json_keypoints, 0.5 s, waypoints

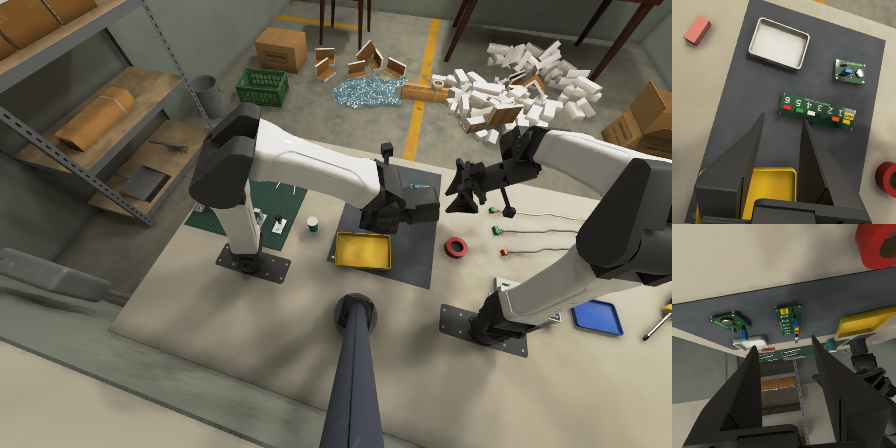R 354 -177 896, -6 70 -71, -100 -8 0, 56. L 300 6 937, 58 4 -81, 7 -100 0, 40. Camera -97 19 1448, 47 14 -87, 28 -96 0
{"right": {"points": [360.4, -260.8, 981.4, 391.5, -173.9, 895.9, 316.0, -179.5, 896.2]}, "left": {"points": [230.1, 1.0, 1035.1, 301.7, -23.8, 937.4, 297.5, 35.9, 937.5]}}

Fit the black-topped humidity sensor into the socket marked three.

{"right": {"points": [361.3, -271.0, 989.4, 392.4, -184.1, 903.9, 316.9, -189.8, 904.2]}, "left": {"points": [228.2, 0.7, 1034.7, 301.3, -24.0, 938.1, 296.7, 35.7, 937.9]}}
